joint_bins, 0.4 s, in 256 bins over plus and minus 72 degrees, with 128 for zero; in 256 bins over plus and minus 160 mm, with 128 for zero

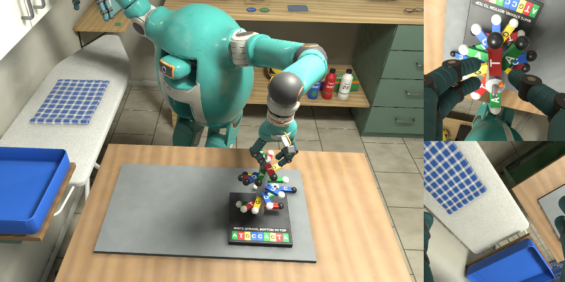R joints -9 147 64 89 -34 108 139, 313 -201 459, 0 0 -100, 0 100 0, 126, tips 0 -75 146, 12 74 147, -12 74 147. L joints 108 90 -83 61 -73 111 -48, 443 542 278, -11 -8 -99, 71 -71 -2, 28, tips 0 23 145, 12 -22 147, -12 -22 147. Torso joints 467. Base. Camera 1139 822 949, -64 -43 -64, -56 83 0

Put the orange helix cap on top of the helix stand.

128 128 128 128 128 128 128 255 128 128 128 128 128 128 128 128 128 133 139 133 148 132 134 142 57 128 128 128 128 128 128 128 128 128 128 128 128 128
